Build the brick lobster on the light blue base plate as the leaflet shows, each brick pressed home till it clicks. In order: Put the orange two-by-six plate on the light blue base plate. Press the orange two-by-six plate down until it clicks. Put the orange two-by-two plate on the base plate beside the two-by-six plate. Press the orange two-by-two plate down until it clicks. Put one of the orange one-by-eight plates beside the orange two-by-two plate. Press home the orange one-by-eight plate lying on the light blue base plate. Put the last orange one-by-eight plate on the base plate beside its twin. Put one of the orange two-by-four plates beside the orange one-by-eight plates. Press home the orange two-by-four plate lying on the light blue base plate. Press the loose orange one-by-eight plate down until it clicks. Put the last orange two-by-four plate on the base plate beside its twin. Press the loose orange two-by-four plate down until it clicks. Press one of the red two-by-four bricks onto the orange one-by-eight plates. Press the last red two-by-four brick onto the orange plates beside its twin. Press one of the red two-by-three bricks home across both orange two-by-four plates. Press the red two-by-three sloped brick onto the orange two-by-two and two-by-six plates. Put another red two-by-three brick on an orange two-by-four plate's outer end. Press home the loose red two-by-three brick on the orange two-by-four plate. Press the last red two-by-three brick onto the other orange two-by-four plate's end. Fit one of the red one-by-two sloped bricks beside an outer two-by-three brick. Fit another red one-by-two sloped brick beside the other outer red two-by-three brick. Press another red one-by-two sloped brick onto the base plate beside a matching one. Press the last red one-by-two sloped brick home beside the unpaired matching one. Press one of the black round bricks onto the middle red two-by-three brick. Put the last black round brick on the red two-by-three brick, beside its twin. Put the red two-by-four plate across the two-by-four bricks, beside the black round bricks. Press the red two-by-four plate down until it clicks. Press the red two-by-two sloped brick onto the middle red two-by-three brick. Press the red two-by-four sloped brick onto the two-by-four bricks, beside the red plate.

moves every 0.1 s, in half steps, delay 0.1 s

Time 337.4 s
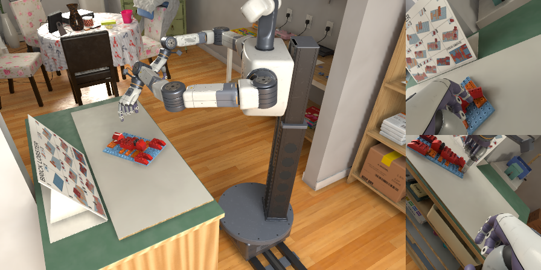C535 R435689642500600500431500427021t517522607i517572608m506544574r490540566l479539560e519643695 L405694568500600499561500579052t515499624i515407625m506456575r490460566l478461560e467644516

B500500436
B500500446
B500500458
B500500473
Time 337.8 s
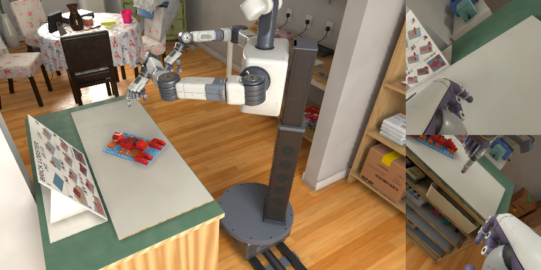C535 R453689667500600500418500442021t517522607i517572608m506544574r490540566l479539560e550643703 L410694600500600499575501566052t515499624i515407625m506456575r490460566l478461560e459644540

B500500489
hold
hold
hold
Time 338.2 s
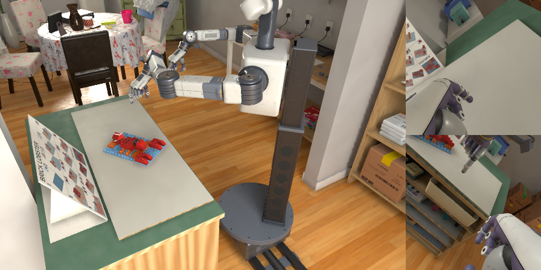C535 R455689669500600500417500444021t517522607i517572608m506544574r490540566l479539560e553643704 L410694603500600499577500564052t515499624i515407625m506456575r490460566l478461560e459644542

hold
hold
L494494485503512497500
L486490464505528497500
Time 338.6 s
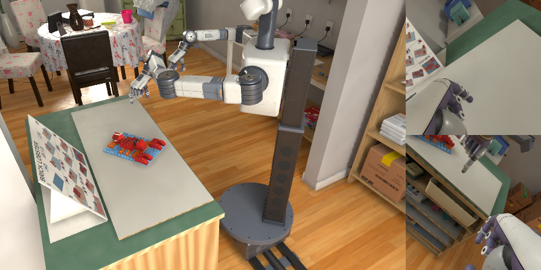C535 R455689669500600500417500444021t517522607i517572608m506544574r490540566l479539560e553643703 L410694603500600500577500563052t515499624i515407625m506456575r490460566l478461560e459644541

L477488438511546493500
L472490420513560488500
L469494409513566486500
L469498409510568485500e503498365
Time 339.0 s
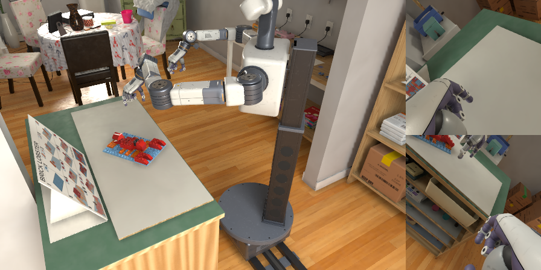C535 R455689669500600500417500444021t517522607i517572608m506544574r490540566l479539560e553643703 L405692590508600506595491531052t515499624i515407625m506456575r490460566l478461560e454644520

L468500411510570483500e511498385
L465500410507570481500e516504407
L465504410505570480500e515506434
L465506408503568481500e511506458
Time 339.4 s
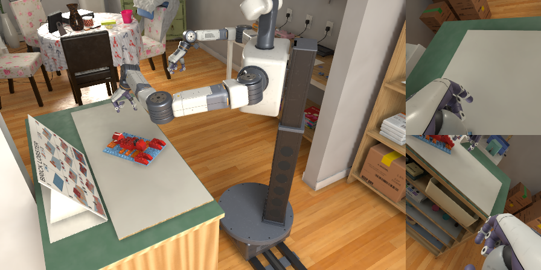C535 R455688669500600500417500444021t517522607i517572608m506544574r490540566l479539560e553643704 L399692570523597503596478481052t515499624i515407625m506456575r490460566l478461560e455644495

L464510406499568482500e507506480
L466514412498562484500e499502502
L474516426497550488500e495500512
L480518439497536490500
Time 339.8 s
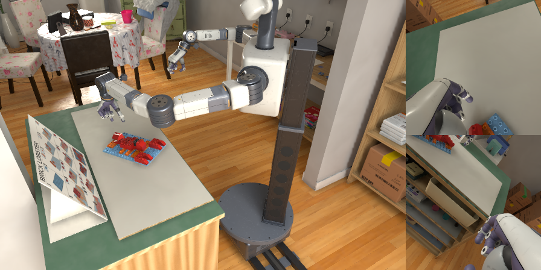C535 R455689669500600500417500444021t517522607i517572608m506544574r490540566l479539560e553643703 L392694551534593489573466441052t515499624i515407625m506456575r490460566l478461560e457645490

L487520458497520495500
L491520475498508499500
hold
L499502498
